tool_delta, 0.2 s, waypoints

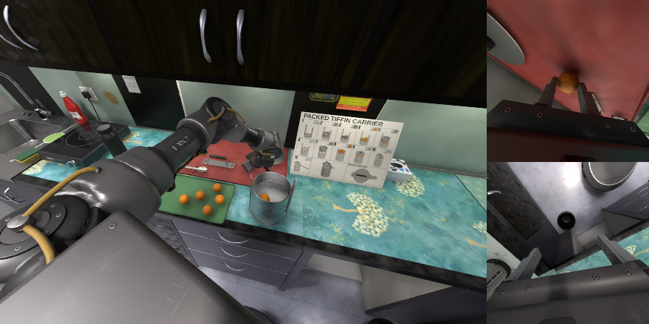R 605 336 -108, 0 100 0, -84 0 54, 110. L 26 628 633, -25 76 59, -78 20 -59, 39. Base. Head 33 44. Camera 662, 0 69 72, 100 0 0

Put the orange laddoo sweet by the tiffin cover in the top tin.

R500500500 L500500500500500500513 B500500500
